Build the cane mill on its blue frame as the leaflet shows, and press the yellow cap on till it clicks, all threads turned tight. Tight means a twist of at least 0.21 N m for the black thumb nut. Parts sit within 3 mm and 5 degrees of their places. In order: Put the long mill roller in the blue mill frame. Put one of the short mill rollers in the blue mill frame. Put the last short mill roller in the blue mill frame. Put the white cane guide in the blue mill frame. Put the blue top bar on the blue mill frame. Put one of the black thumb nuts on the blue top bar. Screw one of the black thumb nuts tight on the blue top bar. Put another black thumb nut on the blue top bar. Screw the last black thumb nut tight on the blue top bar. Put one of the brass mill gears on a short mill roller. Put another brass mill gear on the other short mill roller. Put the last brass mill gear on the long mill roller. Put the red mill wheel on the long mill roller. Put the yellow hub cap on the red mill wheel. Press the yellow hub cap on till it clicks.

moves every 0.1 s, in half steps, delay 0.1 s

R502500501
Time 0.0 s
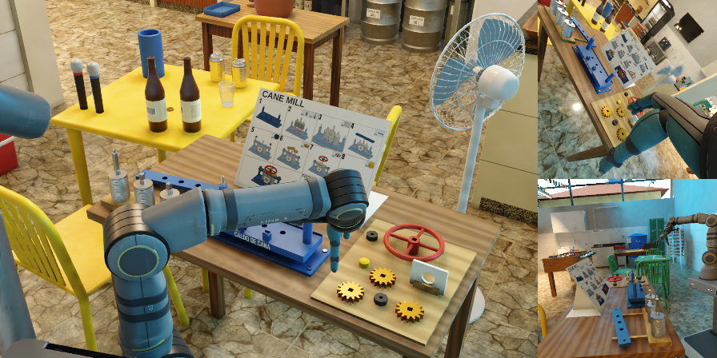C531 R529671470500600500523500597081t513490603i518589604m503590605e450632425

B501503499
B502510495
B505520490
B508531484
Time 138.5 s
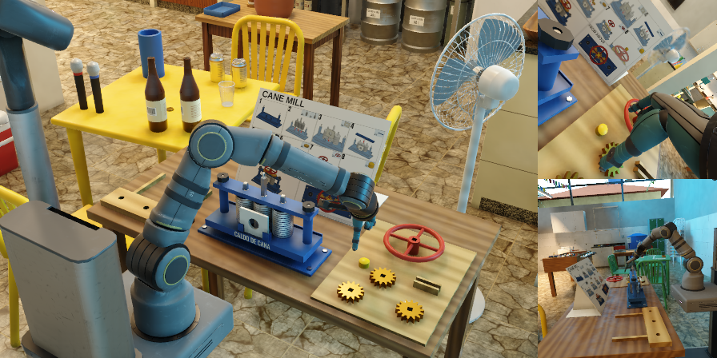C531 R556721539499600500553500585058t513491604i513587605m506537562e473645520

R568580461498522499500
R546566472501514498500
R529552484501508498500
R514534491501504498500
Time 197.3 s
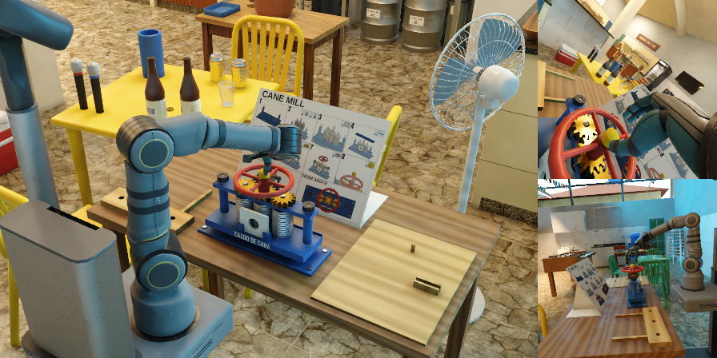C531 R495686574487594531490467594042t513512604i518566605m503567605e442632497

Rt534523495i501523497m500515501
Rt545542482i503542486m500543494
Rt533555467i504541481m500549487
Rt503558461m501541483
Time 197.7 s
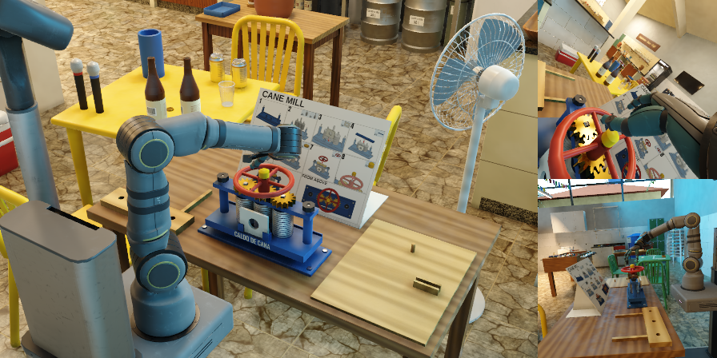C531 R495686574487594531490467594044t558547591i521604595m503604603e442632497

Rt489540471
Rt488520486i500506494m501509492
Rt494502501i497495505m500499500
Rt497488509i492470519m499468515
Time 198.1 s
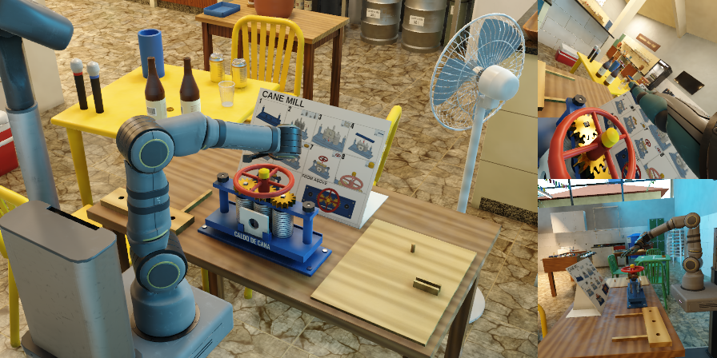C531 R495686574487594531490467594022t550586563i521617586m504624590e442632497

Rt490476512i493441522m500427505
Rt480465507i496433513m501420476
Rt474462497i499454503m502444459
Ri500474496
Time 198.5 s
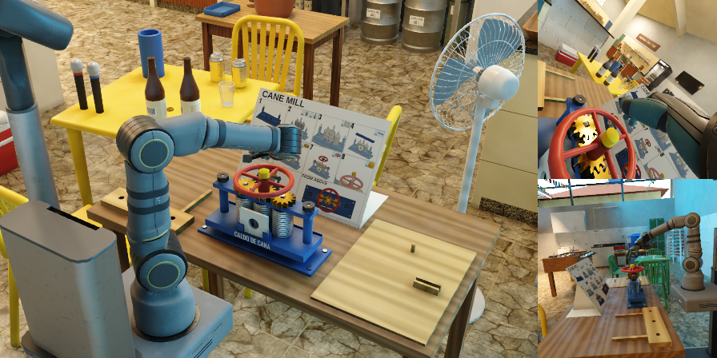C531 R495686574487594531490467594000t532554573i514551607m504541578e442632497

Rt488484496i500490498
Rt495494498i500495499m500499495
Rt496497498i500498499
R501504503t497499499
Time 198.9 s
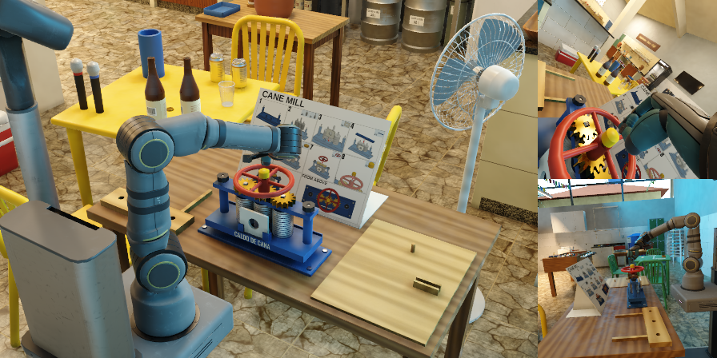C531 R495686574487594531490467594000t520538569i514542605m505536563e442632497

R501510503t499499499
R501514503t499500499
R500516500
R500516500
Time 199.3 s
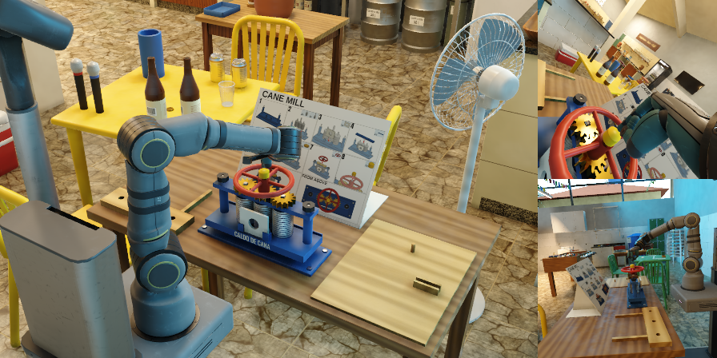C531 R495688575487594531490467594000t518537568i515539604m505536563e442632498

R500516500
R502516501i500501501
R502516501
R502520501499498502500
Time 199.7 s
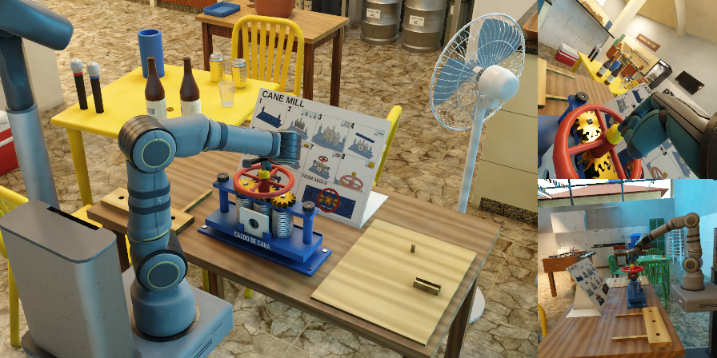C531 R495690575487594532490467594000t517537567i515540605m505536563e442632498

R502524501i500501500
R502528501i500499500
R504532502i499500500
R503536504i499501500
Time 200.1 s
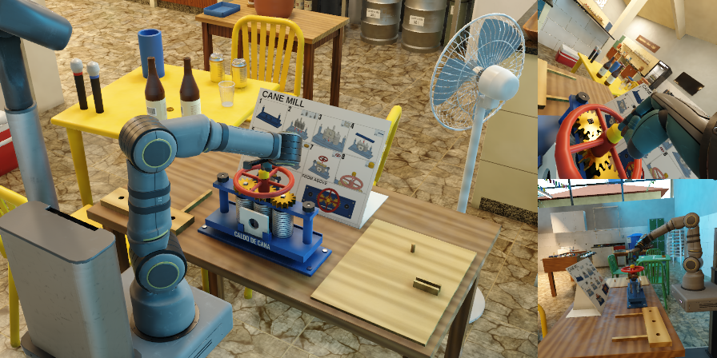C531 R495690574487594533489466593000t517537567i514542605m505536563e443632498

R504502505500500500500i500499500
R503500506497500501500i500498499
Ri500498499
Ri500499500
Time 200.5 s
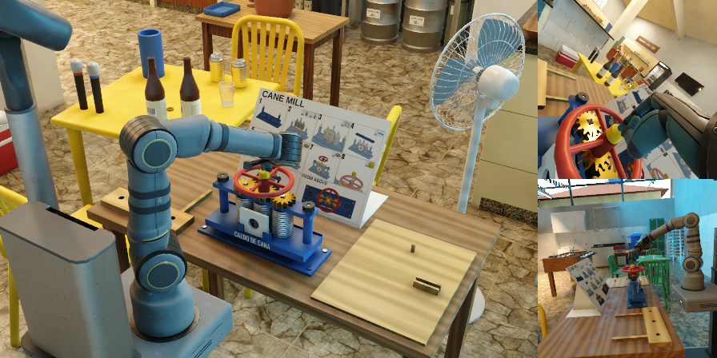C531 R495690575486594532489466593000t517537567i515539604m505536563e443632498

Ri500501501
hold
R502498501i500501500
R500478500
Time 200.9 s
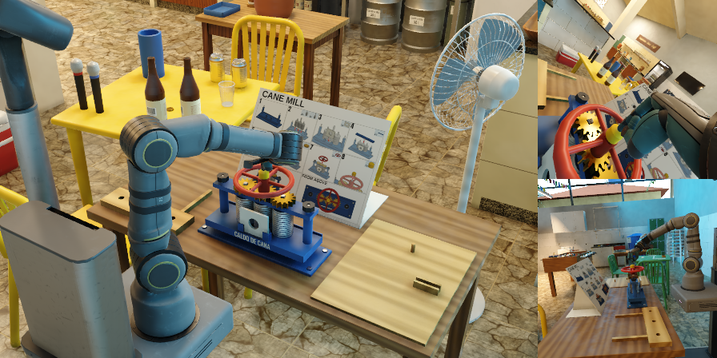C531 R495690575486594532489467594000t517537567i515539604m505536563e443632498

R497456494
R488430480
R478418461i500501500
R462422439
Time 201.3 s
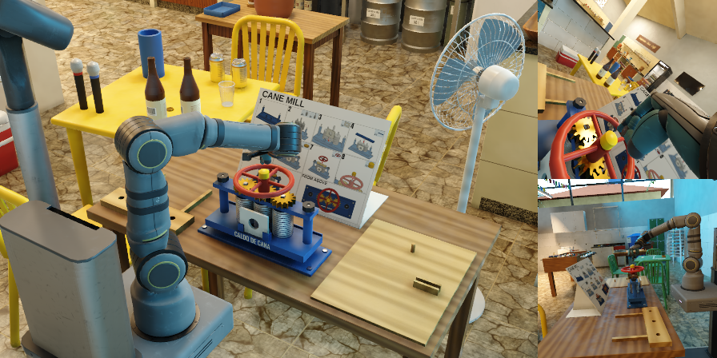C531 R493681572487594532489467594000t517537567i515538604m505536563e439632496

R452436423i500501500
R446450410i500501500
R444460409
R452468420i500501500
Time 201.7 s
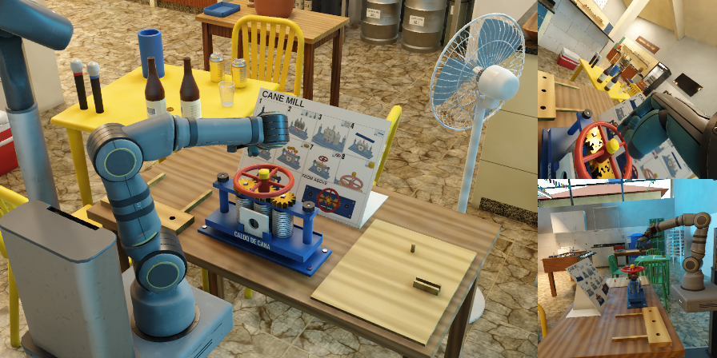C531 R485672559487594532489467594000t517537567i515537604m505536563e425634491

R464478440
R478488464i499500500
hold
Ri500501501
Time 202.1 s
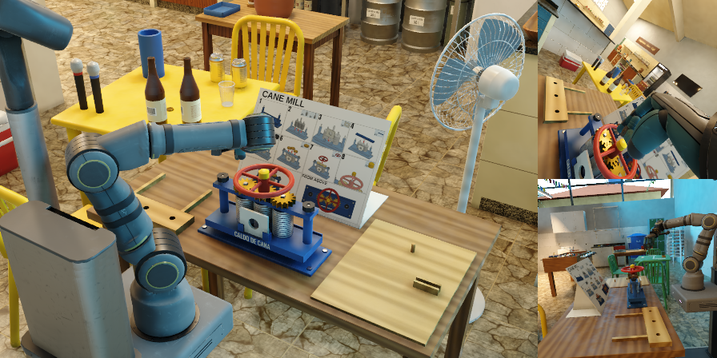C531 R480669552487594532489467594000t517537567i515538604m505536563e418636488

Ri500502501
Ri500502501
hold
hold
hold
R504500502
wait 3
Ri500501500
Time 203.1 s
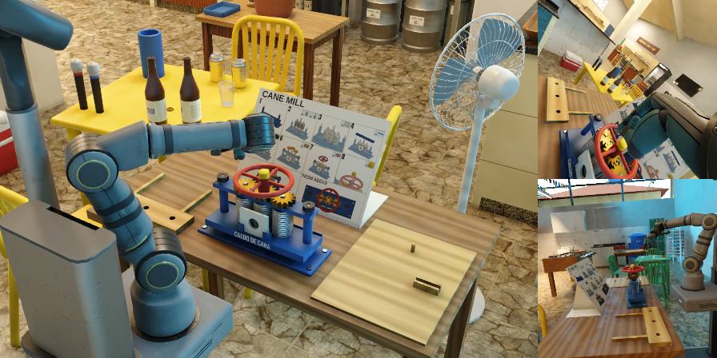C531 R480669552487594532489467594000t517537567i515540605m505536563e418636488

Rt500500508i499509502m500500504
Rt498491527i499526504m499503519
Rt496470537i498541502m498523537
Rt496454528i502538499m499542537
Rt497459512i504528496m499550524
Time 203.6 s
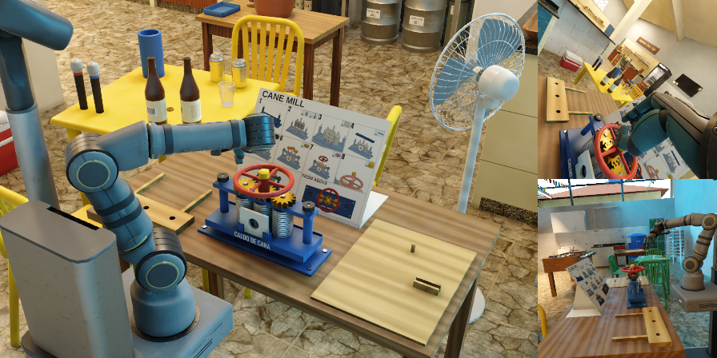C531 R480669552487594532489467594036t514514604i514574608m504553598e418636488

Rt499476500
Rt500490498m500518500
hold
hold
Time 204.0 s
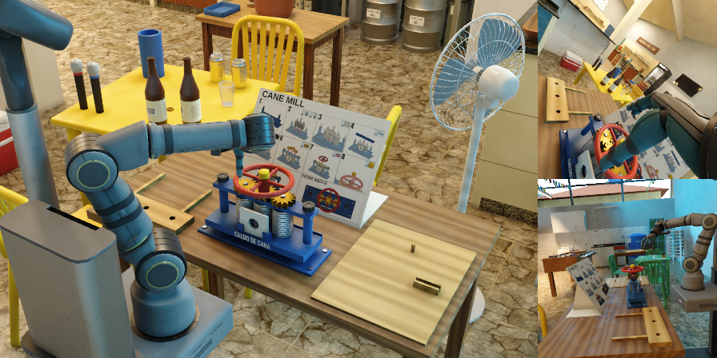C531 R480669552487594532489467594081t513490603i517587605m503589605e418636488

Ri500502499m500501500
hold
hold
hold
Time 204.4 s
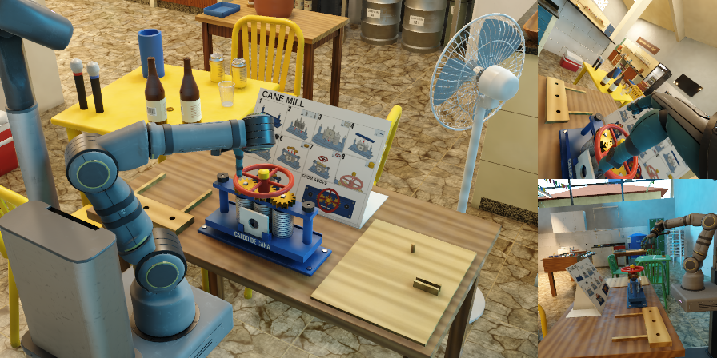C531 R480669552487594532489467594081t513489603i517586605m503590605e418636488

hold
hold
hold
hold
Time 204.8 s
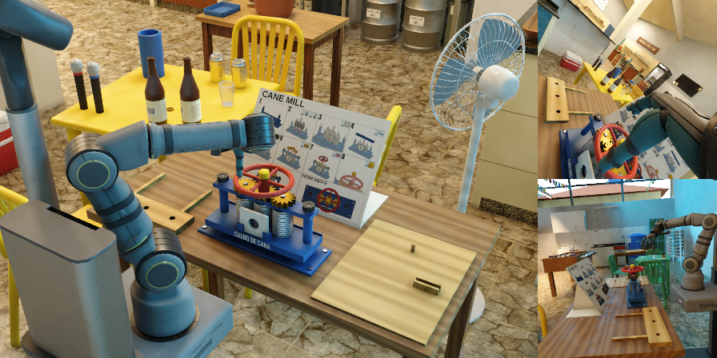C531 R480669552487594532489467594081t513489603i517586605m503590605e418636488

done
